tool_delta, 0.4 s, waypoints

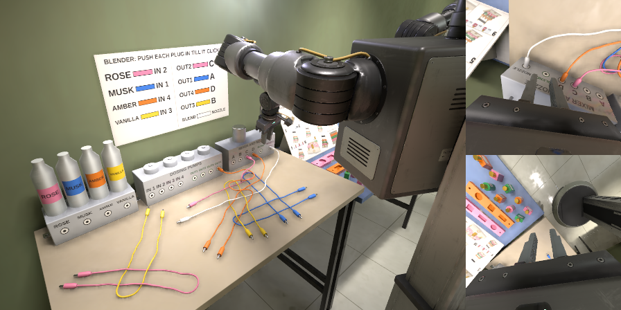R 527 342 885, 0 100 0, 22 0 -98, 26. L 137 478 1093, -3 95 32, -72 20 -66, 26. Camera 590, -1 45 89, 100 2 0

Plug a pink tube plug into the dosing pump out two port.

R500500500500500500500 L503642460479492447500
